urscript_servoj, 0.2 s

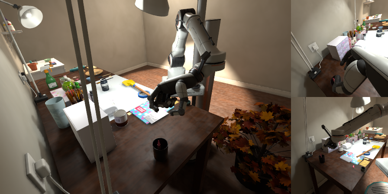R joints -96 29 88 -86 77 148, 202 720 183, 31 68 -66, 90 -43 -2, 27, tips 23 33 155, 23 100 156, 9 62 105, -14 57 94, -30 55 85. Torso joints 364. Camera 214 1148 507, 10 -87 -49, -99 -7 -9
servoj([-1.6783, 0.5071, 1.5272, -1.4965, 1.3379, 2.5821])
rq_move(205)
set_thumb([0.023, 0.033, 0.155])
set_index([0.023, 0.100, 0.156])
set_middle([0.009, 0.062, 0.105])
set_ring([-0.014, 0.057, 0.094])
set_little([-0.030, 0.055, 0.085])
set_torso([0.364])

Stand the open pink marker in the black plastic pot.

halt
